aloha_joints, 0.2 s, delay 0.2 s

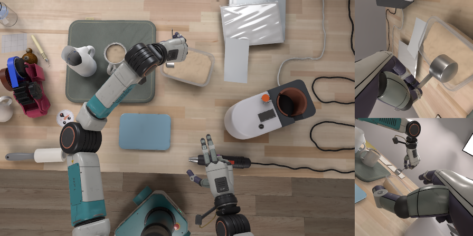R joints 140 5 -137 121 164 31 -25, 449 169 1085, 26 42 -87, 46 73 50, 85, tips 82 26 99, 24 124 108, 4 129 114, -8 29 64, -16 31 56. L joints 60 61 -29 78 64 -70 -64, 631 527 1070, 40 56 -73, -65 73 21, 0, tips 15 -41 121, 19 -53 121, 4 -51 122, -12 -47 120, -28 -50 106. Torso joints 397. Camera 407 262 1957, 7 8 -99, 73 -69 0
[1.047, 1.065, -0.501, 1.362, 1.111, -1.230, -1.123, 0.00, 0.015, -0.041, 0.121, 0.019, -0.053, 0.121, 0.004, -0.051, 0.122, -0.012, -0.047, 0.120, -0.028, -0.050, 0.106, 2.451, 0.091, -2.385, 2.111, 2.863, 0.534, -0.438, 0.92, 0.082, 0.026, 0.099, 0.024, 0.124, 0.108, 0.004, 0.129, 0.114, -0.008, 0.029, 0.064, -0.016, 0.031, 0.056, 0.397]

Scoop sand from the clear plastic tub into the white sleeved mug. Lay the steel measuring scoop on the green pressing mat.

[1.042, 1.066, -0.507, 1.358, 1.090, -1.208, -1.145, 0.00, 0.014, -0.070, 0.105, 0.020, -0.036, 0.113, 0.005, -0.043, 0.118, -0.012, -0.043, 0.117, -0.028, -0.050, 0.106, 2.451, 0.093, -2.387, 2.111, 2.863, 0.534, -0.438, 0.92, 0.082, 0.027, 0.100, 0.024, 0.124, 0.108, 0.004, 0.129, 0.114, -0.009, 0.029, 0.064, -0.015, 0.031, 0.056, 0.397]
